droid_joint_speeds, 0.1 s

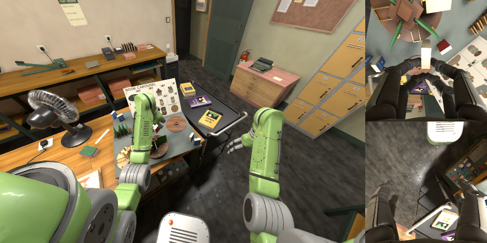R joints 7 -25 96 45 112 157 14, 469 -247 210, 0 0 -100, 0 100 0, 126, tips 18 -74 147, 18 74 147, -18 74 147, -18 -74 147. L joints 7 -4 60 70 133 133 12, 585 250 212, 35 0 -94, 36 93 13, 12, tips 19 13 146, 18 -15 146, -18 -6 147, -18 4 147. Torso joints 847. Base. Head 10 48. Camera 112 14 792, 66 12 -75, 17 -98 0

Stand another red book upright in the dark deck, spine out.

[0.00, 0.01, -0.01, 0.00, 0.00, 0.00, 0.00, 0.00, 0.000, 0.000, 0.000, 0.000, 0.000, 0.000, 0.000, 0.000, 0.000, 0.000, 0.000, 0.000, -0.04, 0.23, -0.07, -0.50, -0.29, 0.41, 0.19, 1.00, 0.000, 0.000, 0.000, 0.000, 0.000, 0.000, 0.000, 0.000, 0.000, 0.000, 0.000, 0.000, 0.000, 0.000, 0.000, 0.00, 0.00, 0.00]
